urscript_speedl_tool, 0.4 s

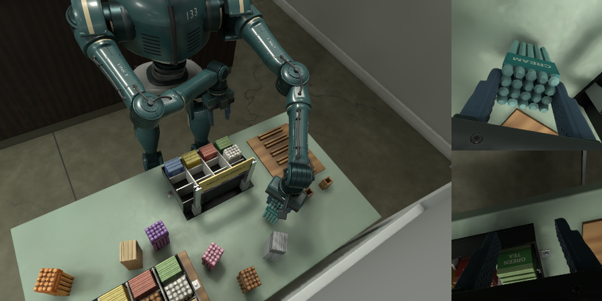R 65 853 702, 12 97 -20, 86 0 51, 60. L 259 837 343, 1 100 0, -82 0 57, 53. Base. Camera 957, 9 83 54, 99 -10 0

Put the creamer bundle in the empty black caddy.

speedl(in_tool([0.000, 0.000, 0.000, 0.00, 0.00, 0.00]), a=5) # right
rq_move(115) # right
speedl(in_tool([0.000, 0.000, -0.017, 0.00, 0.00, 0.00]), a=5) # left
rq_move(145) # left
set_base([0.000, 0.000, 0.000])
